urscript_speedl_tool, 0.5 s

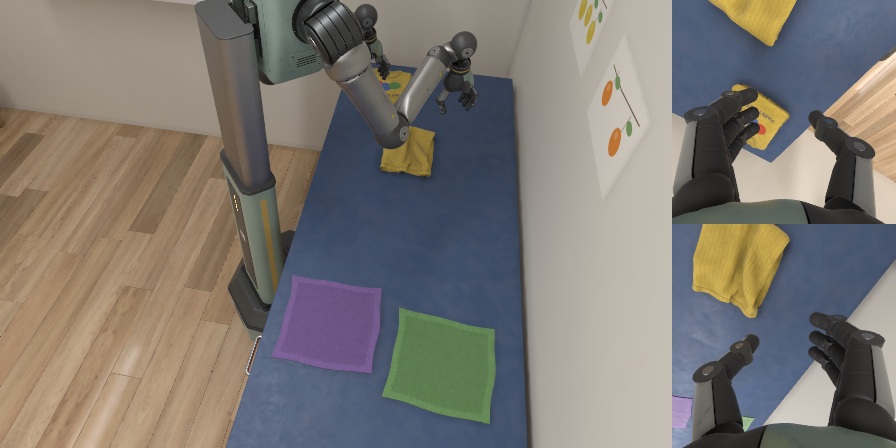R 392 1025 1362, 8 99 10, 92 -11 37, 58, tips 0 -39 145, 23 37 146, 0 37 147, -23 37 147. L 135 1063 1593, 14 99 7, -95 16 -27, 58, tips 0 39 145, 23 -38 147, 0 -37 147, -23 -37 147. Base. Camera 2071, 0 77 64, 100 0 0

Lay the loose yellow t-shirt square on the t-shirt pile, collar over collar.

speedl(in_tool([0.061, 0.023, 0.006, 0.03, 0.02, 0.99]), a=5) # right
rq_move(136) # right
set_thumb([0.000, 0.000, 0.000]) # right
set_index([0.000, 0.000, 0.000]) # right
set_middle([0.000, 0.000, 0.000]) # right
set_ring([0.000, 0.000, 0.000]) # right
speedl(in_tool([0.033, -0.039, -0.026, 0.02, 0.02, 0.92]), a=5) # left
rq_move(137) # left
set_thumb([0.000, 0.000, 0.000]) # left
set_index([0.000, 0.000, 0.000]) # left
set_middle([0.000, 0.000, 0.000]) # left
set_ring([0.000, 0.000, 0.000]) # left
set_base([0.000, 0.000, 0.000])
